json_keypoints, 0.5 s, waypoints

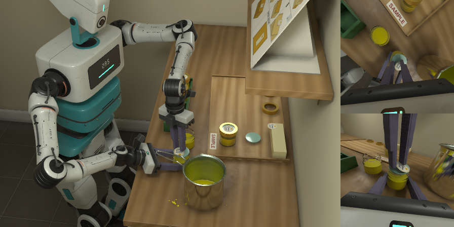R 486 -27 21, 67 66 -34, 70 -71 0, 65. L 475 -28 90, 11 -2 -99, 98 -17 11, 21. Base. Camera 1087 -1220 1290, -38 69 -61, 88 47 -1
{"right": {"points": [406.2, -106.6, 62.6, 456.3, 3.0, 21.4, 516.2, -57.5, 21.5]}, "left": {"points": [462.2, -25.3, 209.5, 495.2, -31.3, 92.4, 455.1, -24.2, 87.9]}, "base": [0.0, 0.0, 0.000]}

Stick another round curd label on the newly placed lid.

{"right": {"points": [405.5, -106.1, 62.9, 460.5, -1.1, 21.5, 512.1, -54.2, 21.6]}, "left": {"points": [462.4, -19.3, 209.4, 496.2, -25.2, 92.6, 456.1, -18.2, 87.8]}}
